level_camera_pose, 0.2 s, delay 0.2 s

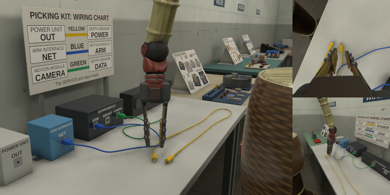R 29 349 809, 0 98 -21, -100 1 2, 28. Base. Camera 405, 0 25 97, 100 -1 0
R507587452500598479400501502028 B500500500

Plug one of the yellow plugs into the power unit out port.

R507589452
